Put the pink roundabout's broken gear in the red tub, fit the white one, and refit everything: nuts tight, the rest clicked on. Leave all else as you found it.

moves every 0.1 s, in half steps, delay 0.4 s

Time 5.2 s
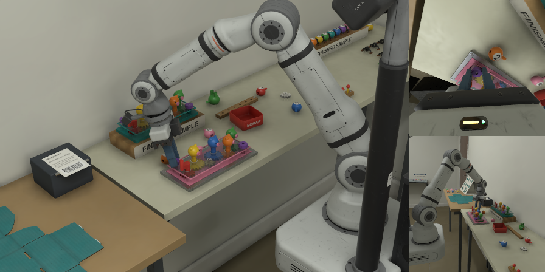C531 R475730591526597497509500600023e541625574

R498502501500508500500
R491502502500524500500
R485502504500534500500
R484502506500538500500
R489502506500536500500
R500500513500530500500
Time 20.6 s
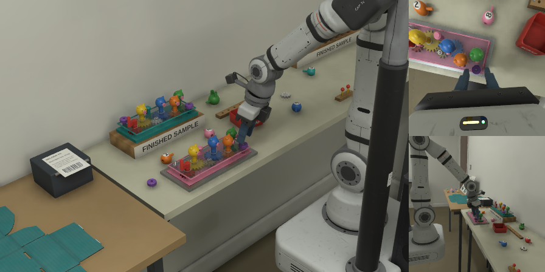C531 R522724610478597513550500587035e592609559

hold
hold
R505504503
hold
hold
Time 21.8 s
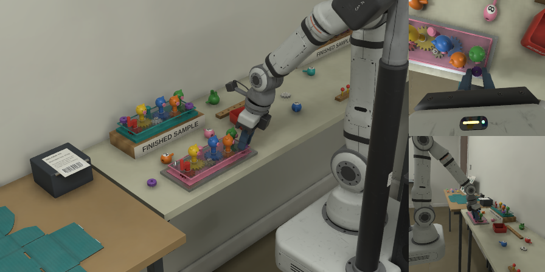C531 R522730610477596513549500587023e590609561

R504504505500458500500
R504504505500460497500
R504504505502466499500
R503504503500478500500
hold
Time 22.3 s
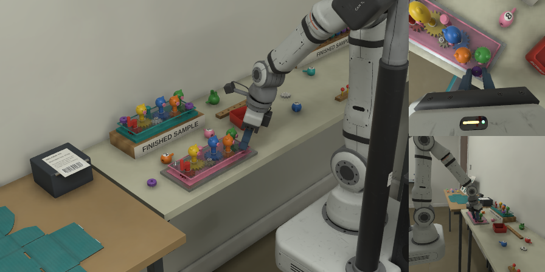C531 R522730610474596504518500598023e588609563

hold
hold
hold
R504504505500500500510
R504504505500500500504
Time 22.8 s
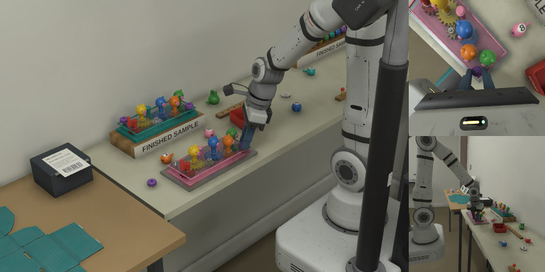C531 R522730610474597498494500600023e587610565

R503504503500502500500
R497504503500516500500
R488504502500530500500
R486504502500538500500
R487504503500538500500
R496502511500532500500
R507504518498524501500
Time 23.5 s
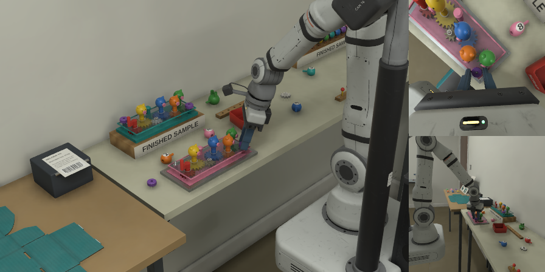C531 R521730610474597499498500600027e587610565

R533504509498514501500
R553504495499506498500
R544504487
R515504490
R477504501
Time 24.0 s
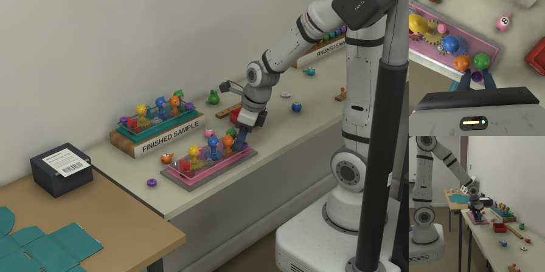C531 R519730611475597507529500596029e587610564

R456504516
R464504522
R494504518
R534502506
R553502492
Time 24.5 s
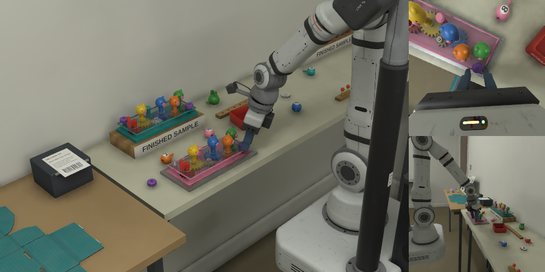C531 R522729609476597508530500595028e590609561

R542502488
R515504490
R477504501
R455504514
R464504522
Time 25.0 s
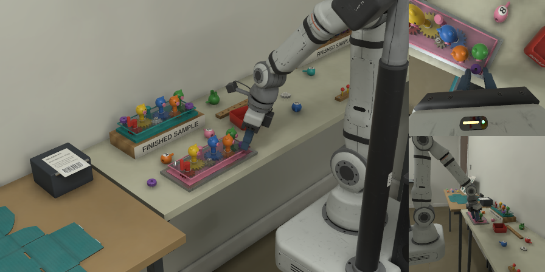C531 R523729610476597508530500595028e590609562

R493504519
R532502507
R553502492
R544502487
R515504490
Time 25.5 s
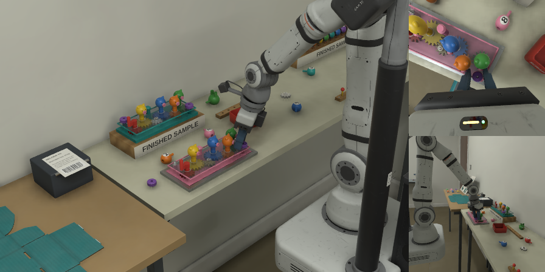C531 R519730610476597508530500595027e587610564

R476504502
R455504514
R465504521
R494504518
R532502507
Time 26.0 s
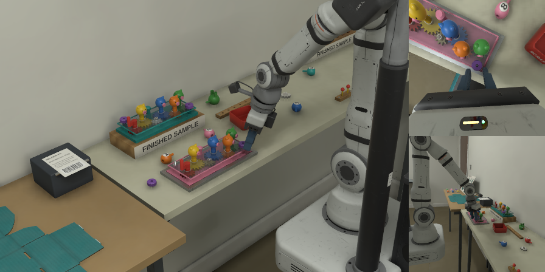C531 R525729608475597508530500595027e591609560

R552502493
R544502487
R515504490
R477504501
R455504514
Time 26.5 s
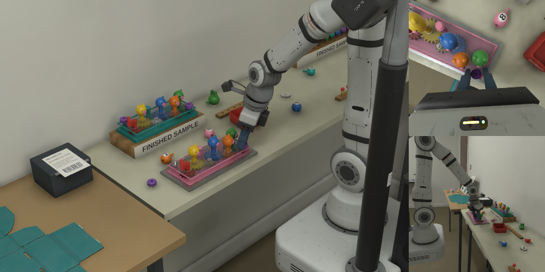C531 R520729611476597508530500595028e588610563

R465504521
R493504519
R532502507
R552502493
R544502487
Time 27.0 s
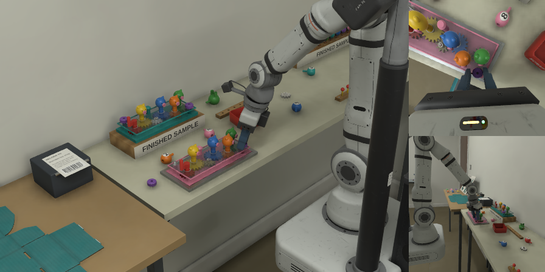C531 R519729610476597508530499595028e589609563

R515504490
R477504501
R455504514
R464504522
R493504519
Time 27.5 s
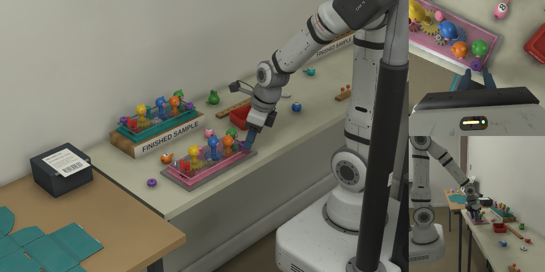C531 R525729609475597508530500595027e591609560

R532502507
R553502492
R544502487
R515504490
R477504501
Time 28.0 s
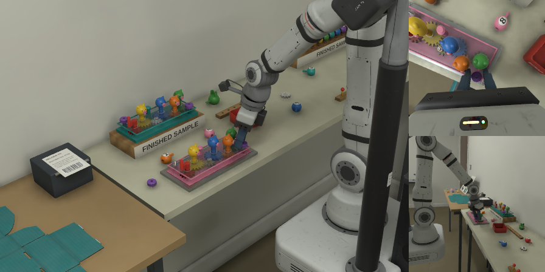C531 R519729611476597508530500595028e587610564

R455504514
R465504521
R493504519
R532502507
R552502493
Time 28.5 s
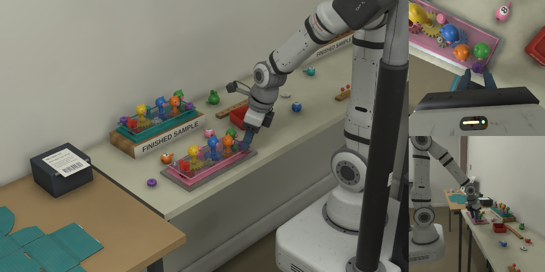C531 R523729608476597508530500595028e591609561

R544502487
R515502490
R477504501
R455504514
R465504521
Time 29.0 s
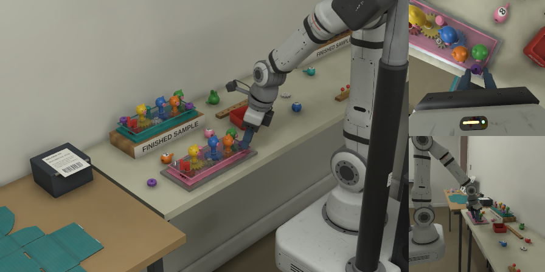C531 R523729610476597507530500595028e590609561

R493504519
R532502507
R552504493
R544504487
R515504490
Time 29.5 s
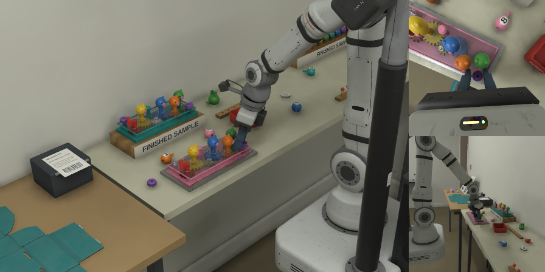C531 R519729611476597508530500595027e587610563

R477504501
R455502514
R464504522
R488504520
R504502515
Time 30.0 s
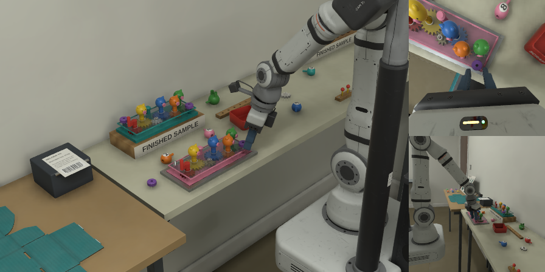C531 R524729608476597508530500595028e592609560

hold
R505504506
hold
hold
hold
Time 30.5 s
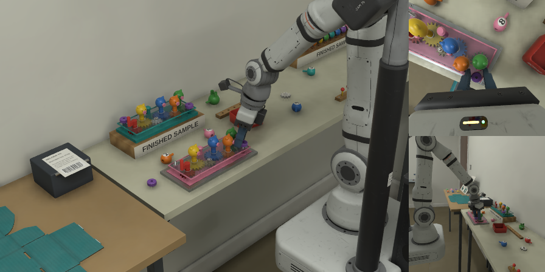C531 R519728611476597508530500595028e587610564

R520504502
R530504499
R526502497500508500500
R510502497500514500500
R503504500500510500500
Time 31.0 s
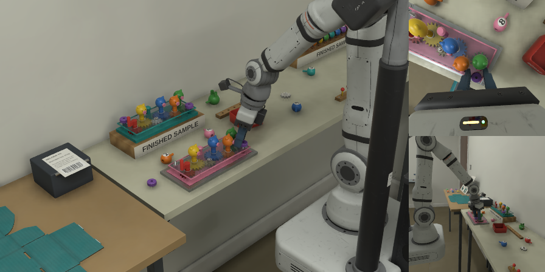C531 R519729611476597507530500595028e587610564

R504504502500504500500
hold
R504504505500500500494
hold
hold
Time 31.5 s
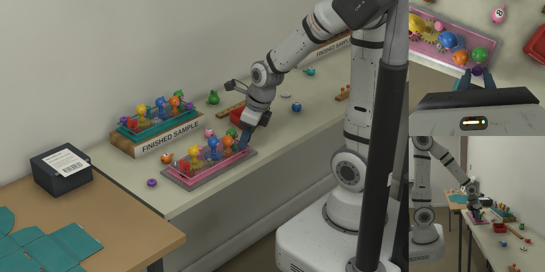C531 R522728610476597509536500593027e590609561

hold
hold
R504502505500500500496
hold
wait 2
R504504502497484500500
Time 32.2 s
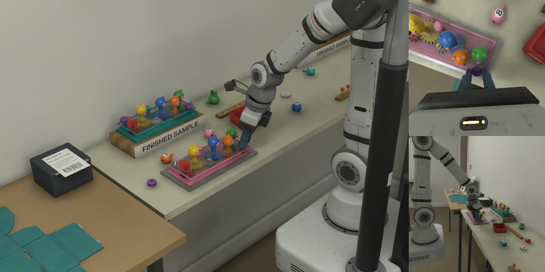C531 R522729610476597510536500593024e590609561

R504502502499468498500
R504498505500462500500
R504492505500464500500
R505494503500478500500
R503500503
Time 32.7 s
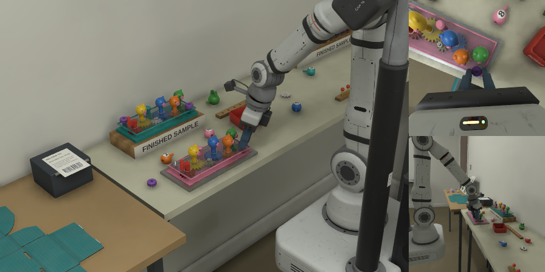C531 R522728610475597508530500596024e590609561

hold
R503504503497500500500
hold
hold
R505484506
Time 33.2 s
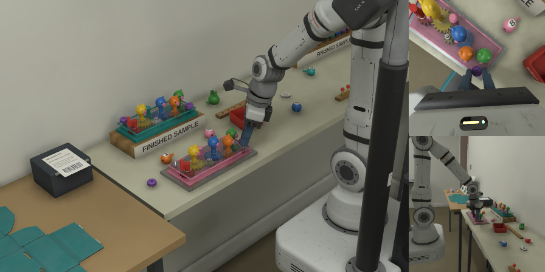C531 R522727610474597503510499600024e590609562

R510468509
R531480531
R554506556
R566526570
R565536566
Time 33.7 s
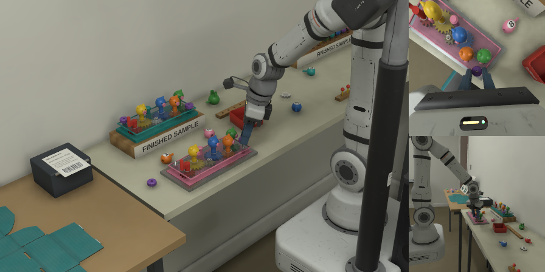C531 R522724610474597502510500600024e590609561

R545550545
R523560525
R509554508
R504538502502500499511
R503520500
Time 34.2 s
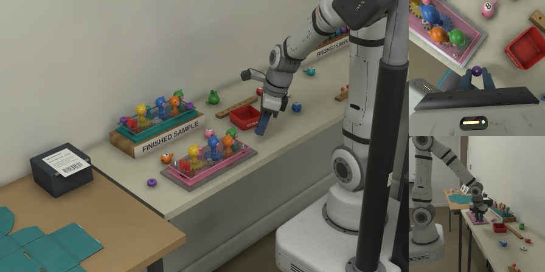C531 R535727623473596502510501600024e589610564

hold
hold
hold
hold
hold
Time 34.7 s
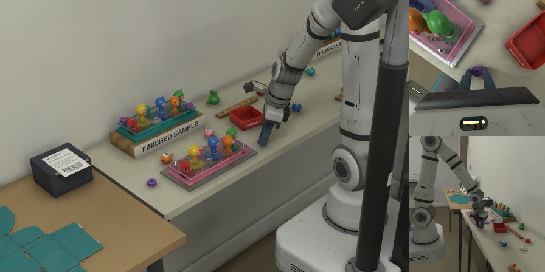C531 R536736624474597503510500600030e585611573

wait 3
R504484502499494498500
R503458500500488497500
R497432497502480493500
R488420495502472490493
R469438487502468490500
R450464477502466490500
R429484468502466490500
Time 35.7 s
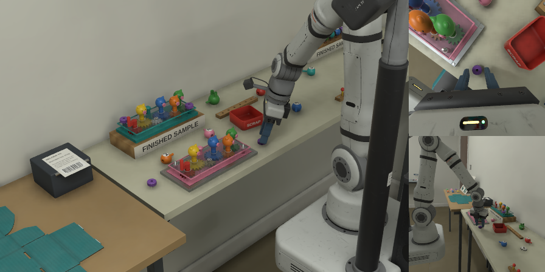C531 R536733624475597502507500600035e587610570

R418488464502466490500
R413490461502466490500
R410492460502466490500
R410492460502466490500
R414492462502466490500
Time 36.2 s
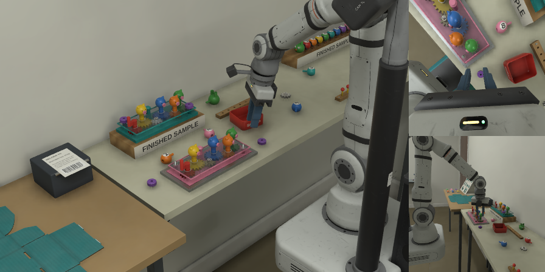C531 R528718620483599499480497598028e589610564

R422494466502466490500
R435500471502466493500
R452516480501472494500
R473530489502480496500
R487526497500490497500
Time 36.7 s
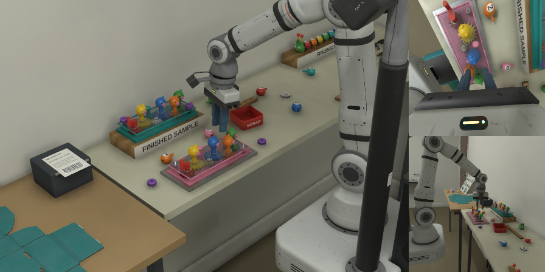C531 R503715608495600499449498586028e578611569

hold
R503502503
hold
hold
hold
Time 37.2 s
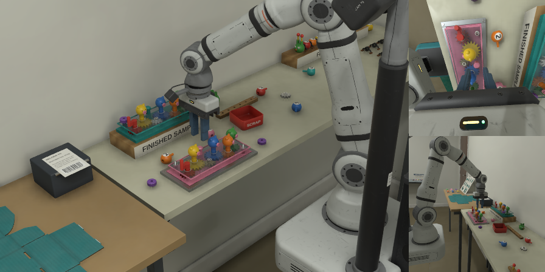C531 R491718603501600500431500573028e568613571

hold
hold
hold
R501500502
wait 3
R503520503
R503538503
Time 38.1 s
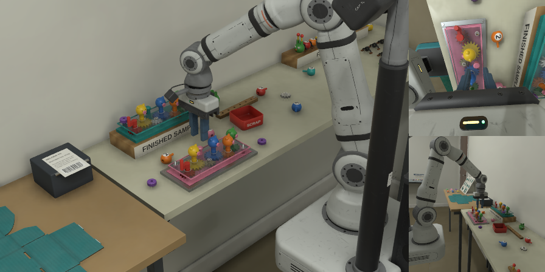C531 R491718603500600500431500573028e568613571

R501550502
R501548502
R501544502
R501536502
R501522502
hold
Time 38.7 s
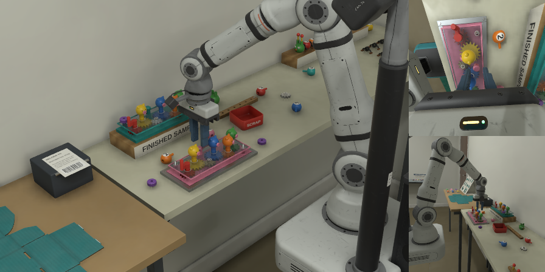C531 R491724603500600500431500573028e565614573

hold
R503502503500500500472
hold
hold
hold
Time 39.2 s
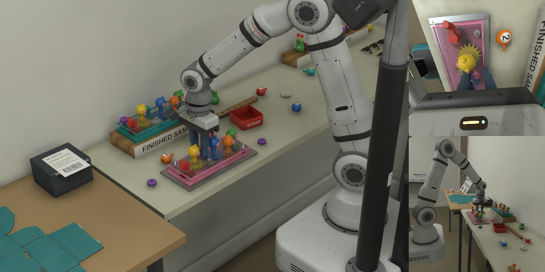C531 R491731603500600500431500573028e561616574

hold
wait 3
R501494502
R501486502
R503472500
R504462502
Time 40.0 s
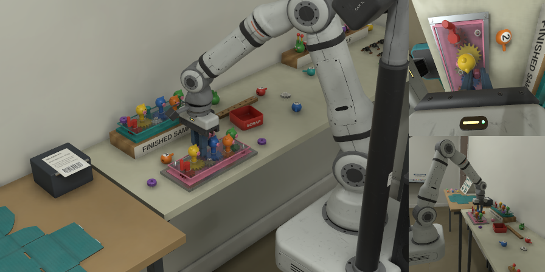C531 R491731603500600500431500573017e561616574

R503458503
R503458503
R501458502
R503460503
R503474503
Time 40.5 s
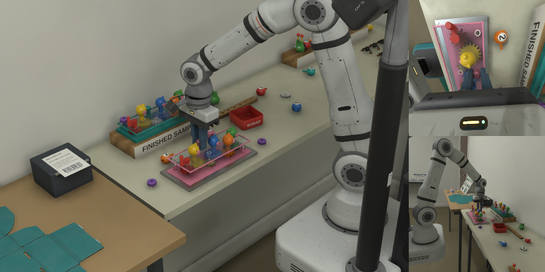C531 R492724603500600500431500573017e564614573

hold
hold
hold
hold
R500480500498510501500
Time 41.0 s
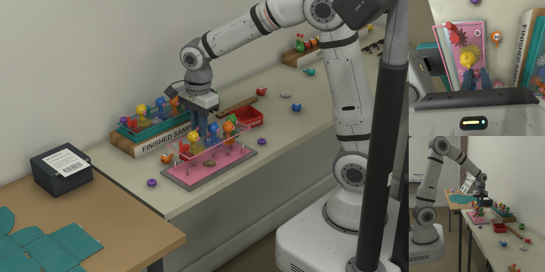C531 R491715603500600500431500573017e569613571

R496456495498520501500
R484438477500530500500
R471438462499536498500
R467458457499538498500
R470482460498538501500
R462498451498540501500
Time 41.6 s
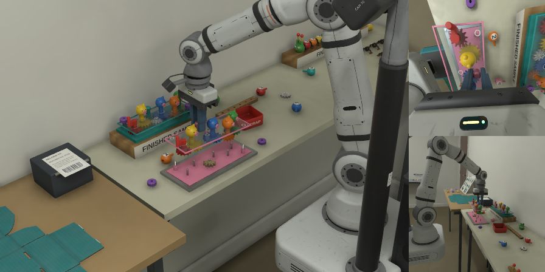C531 R491709602500600500439500579017e571612570

R452504436498540501500
R443510425500540500500
R442510424498540501500
R441510422497540500500
R442510424497540500500
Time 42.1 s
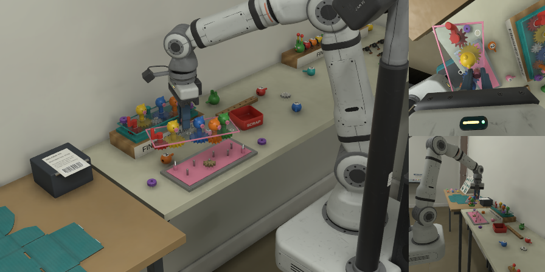C531 R482702591500600500467500594017e570612567

R441510422498540501500
R442510424498540501500
R442510424498540501500
R443512425498538501500
R452518436498538501500
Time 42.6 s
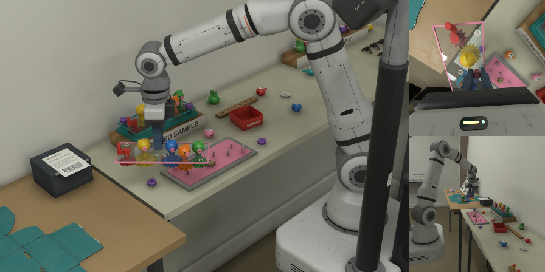C531 R465704569501600500506500600017e559615564

R463528450498540501500
R476556468498540501500
R485580482498538501500
R494586492498534501500
R499576498498528501500
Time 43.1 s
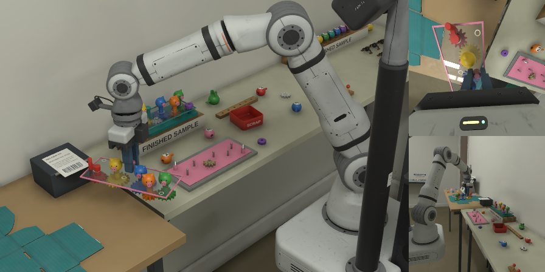C531 R451708550500600501541499591017e545621558

R503558503500516500500
R503546503499506498500
R503538503
R503536503498500501511
R501524502
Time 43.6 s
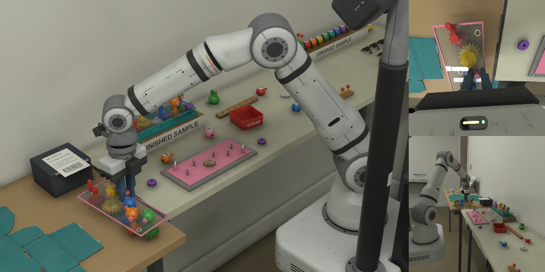C531 R448727546500600500566500575017e537626555

hold
R504502502
hold
hold
hold
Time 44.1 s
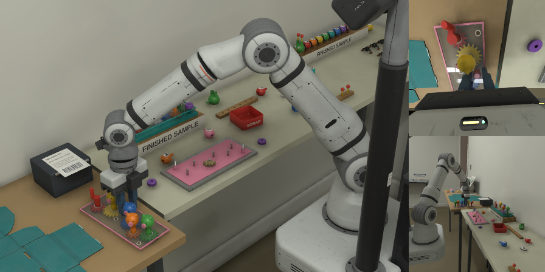C531 R447735546500600500567500574027e533629555

R501478502
R503452503
R508426506
R516418516500500500495
R538442539
R562478563
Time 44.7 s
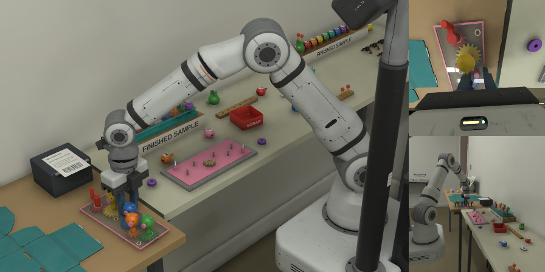C531 R448735546500600500567500574028e533629555

R575502575
R577508577
R575510575
R575510575
R575510575502500499500
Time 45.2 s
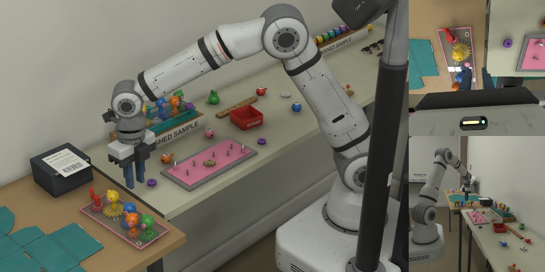C531 R455718553500600500567500574023e544621558

R577510577
R577510577
R577510577
R575510575
R573510572
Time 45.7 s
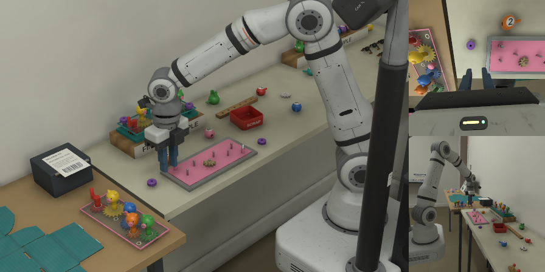C531 R472720570499600500567501574023e559615564

R557518556
R538524539
R518518519
hold
R501502502
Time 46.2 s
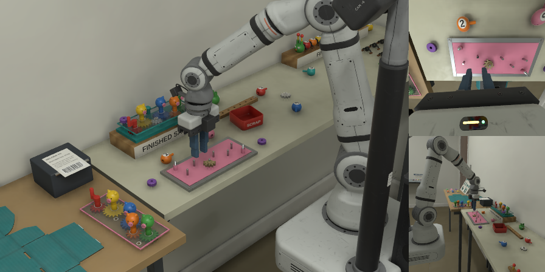C531 R493723591499600500567500574023e570612568

hold
hold
hold
R503516503
R503530503
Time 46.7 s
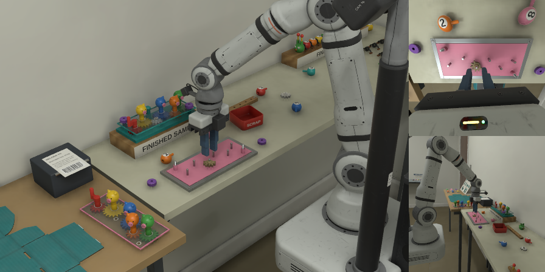C531 R498726596500600500567500574023e571612569

R501538502
R503534500
R503524500
hold
hold
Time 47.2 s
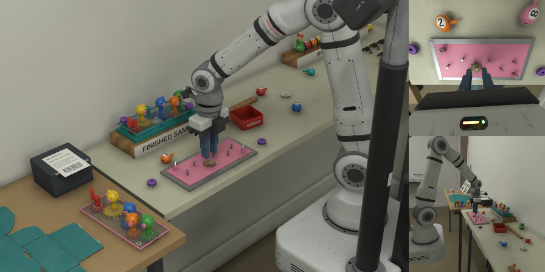C531 R498728596500600500567500574023e569613570

R503500503500500500486
hold
hold
R501502502
hold
hold
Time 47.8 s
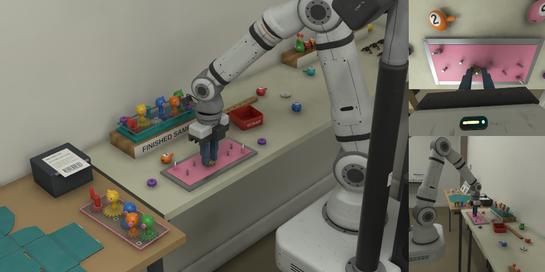C531 R498733596500600500567500574023e566613571

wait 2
R503500503
R503496503
R503482503
R503466503
R504446507
